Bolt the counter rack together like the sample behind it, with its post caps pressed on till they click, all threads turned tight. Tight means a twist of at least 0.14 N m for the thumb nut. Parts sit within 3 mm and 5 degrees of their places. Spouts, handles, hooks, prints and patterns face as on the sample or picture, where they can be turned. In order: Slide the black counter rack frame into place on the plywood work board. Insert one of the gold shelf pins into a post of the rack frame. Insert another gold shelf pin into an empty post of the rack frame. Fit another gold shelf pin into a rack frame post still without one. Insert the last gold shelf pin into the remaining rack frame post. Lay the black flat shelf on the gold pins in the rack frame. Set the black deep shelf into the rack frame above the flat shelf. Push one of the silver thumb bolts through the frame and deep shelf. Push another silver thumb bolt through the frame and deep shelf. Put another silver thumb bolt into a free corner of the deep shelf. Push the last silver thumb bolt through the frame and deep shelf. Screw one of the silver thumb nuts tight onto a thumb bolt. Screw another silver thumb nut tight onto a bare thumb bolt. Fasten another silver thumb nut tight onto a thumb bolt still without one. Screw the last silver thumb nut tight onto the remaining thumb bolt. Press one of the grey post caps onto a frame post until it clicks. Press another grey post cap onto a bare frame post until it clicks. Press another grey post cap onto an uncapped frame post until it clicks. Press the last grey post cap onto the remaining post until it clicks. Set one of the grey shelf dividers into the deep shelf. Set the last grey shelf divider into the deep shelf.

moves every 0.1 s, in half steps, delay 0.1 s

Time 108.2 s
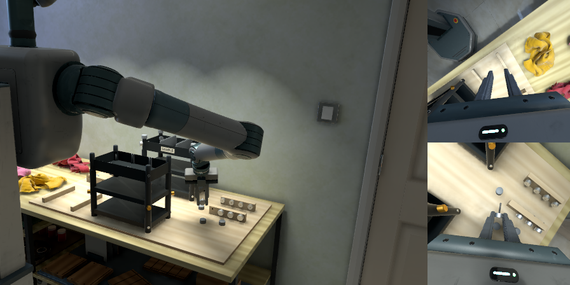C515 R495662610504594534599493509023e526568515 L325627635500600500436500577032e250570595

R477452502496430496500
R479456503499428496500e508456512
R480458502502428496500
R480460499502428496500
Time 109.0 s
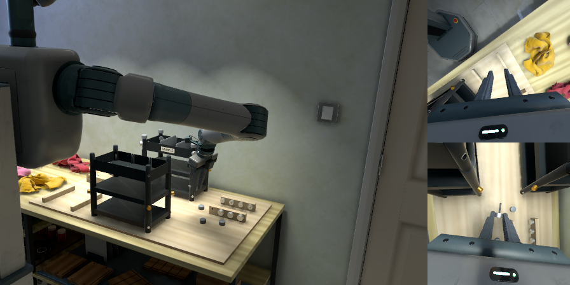C515 R487647611481594527556488582023e529554518 L325627635500600500436500577032e250570595

R473454503513430499500
R470450503514430501500
R464444502517430501500e499482511
R462436502517430501500e498480515
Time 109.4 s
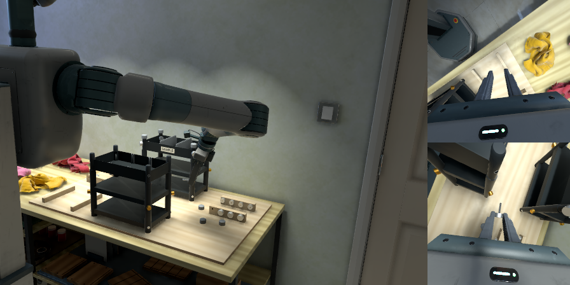C515 R482639611470593523517481597023e529552518 L325627635500600500436500577032e250570595

R457428503518432502500
R456426502518436502500
R463438501517450504500
R473454500513464502500
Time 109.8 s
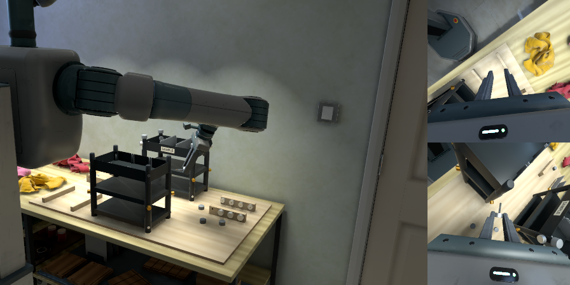C515 R475627612460590519479470593023e529549520 L325627635500600500436500577032e250570595

R485476498507480502500
hold
hold
hold
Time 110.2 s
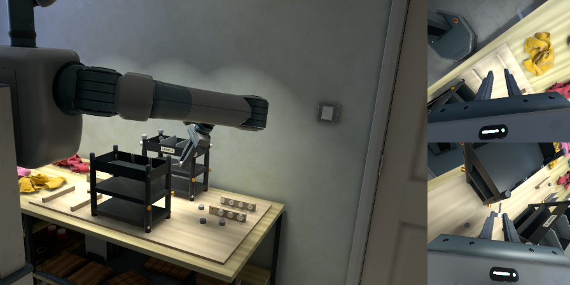C515 R472623612457588518468466589023e529548521 L325627635500600500436500577032e250570595

hold
hold
hold
R502498496501498499500
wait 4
R497498497500500503500
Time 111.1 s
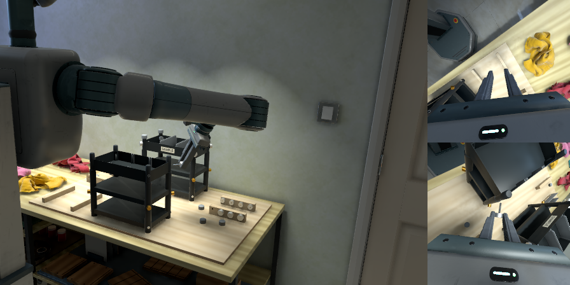C515 R472623612457589518467466588023e529548521 L325627635500600500436500577032e250570595

R495498497
R490498495
R486498494
R485498492
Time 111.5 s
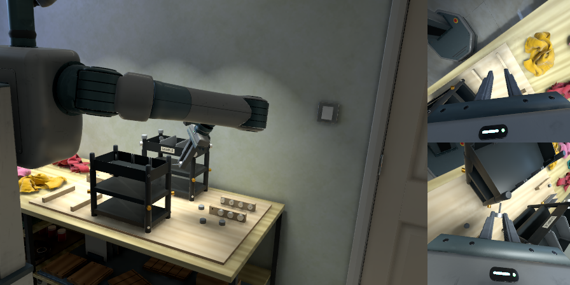C515 R471623612456588518467466588023e529549521 L325627635500600500436500577032e250570595

R488498492
R488498492
R488498492
R486498494
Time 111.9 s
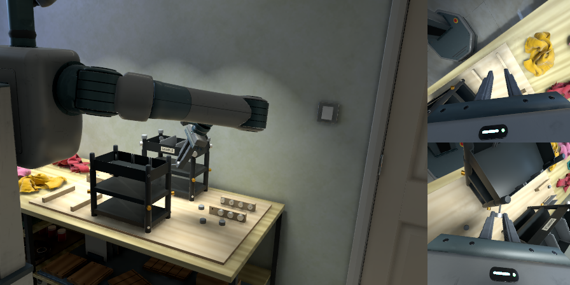C515 R469623611456588518467466588023e529549521 L325627635500600500436500577032e250570595

R486498494
R486498494
R488498492
R488498492
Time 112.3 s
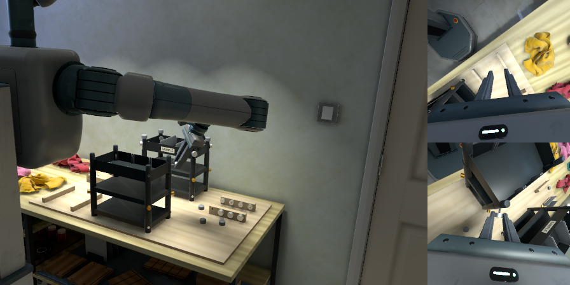C515 R466623610456588518467466588023e529549521 L325627635500600500436500577032e250570595

R486498491
R486498494
R489498494
hold
